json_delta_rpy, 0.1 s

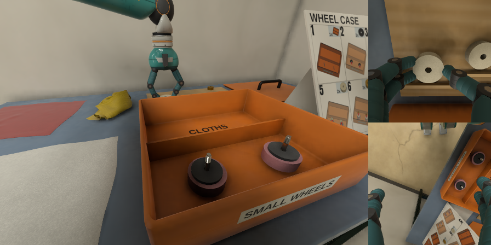R 293 -83 343, 0 0 -100, 0 100 0, 126, tips 0 -75 146, 12 74 147, -12 74 147. L 450 430 46, 0 0 -100, 86 -51 0, 35, tips 0 26 145, 12 -27 146, -12 -25 146. Base. Head 45 30. Camera 172 64 201, 61 61 -50, 71 -71 0

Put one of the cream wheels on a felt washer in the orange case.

{"left": {"position": {"x": -0.4, "y": -1.1, "z": 5.6}, "grip": 0.16}}
